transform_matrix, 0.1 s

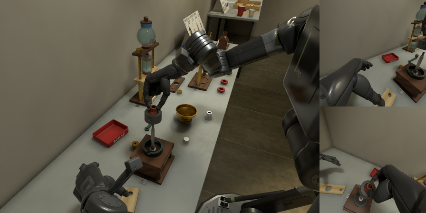R 459 36 273, 6 34 -94, 99 -16 0, 8, tips 15 30 124, 17 61 125, 7 45 63, -10 43 56, -22 42 51. L 519 254 162, -5 -56 -83, -92 34 -17, 96, tips 15 12 123, 21 -106 124, 4 -106 125, -13 -107 122, -28 -104 102. Base. Camera 311 547 650, 20 -79 -58, -97 -26 2
right matrix: 0.149 0.987 0.057 0.459 0.928 -0.159 0.337 0.036 0.342 0.003 -0.940 0.273; gripper: 0.008; thumb: 0.015 0.030 0.124; index: 0.017 0.061 0.125; middle: 0.007 0.045 0.063; ring: -0.010 0.043 0.056; little: -0.022 0.042 0.051
left matrix: -0.380 -0.923 -0.054 0.519 -0.753 0.343 -0.562 0.254 0.537 -0.174 -0.825 0.162; gripper: 0.096; thumb: 0.015 0.012 0.123; index: 0.021 -0.106 0.124; middle: 0.004 -0.106 0.125; ring: -0.013 -0.107 0.122; little: -0.028 -0.104 0.102
base: 0.000 0.000 0.000

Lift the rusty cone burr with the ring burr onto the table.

right matrix: 0.149 0.987 0.054 0.457 0.928 -0.159 0.337 -0.004 0.342 -0.001 -0.940 0.271; gripper: 0.000; thumb: 0.019 0.053 0.116; index: 0.019 0.041 0.117; ring: -0.010 0.044 0.056; little: -0.021 0.042 0.051
left matrix: -0.381 -0.923 -0.052 0.518 -0.754 0.343 -0.561 0.253 0.535 -0.174 -0.826 0.162
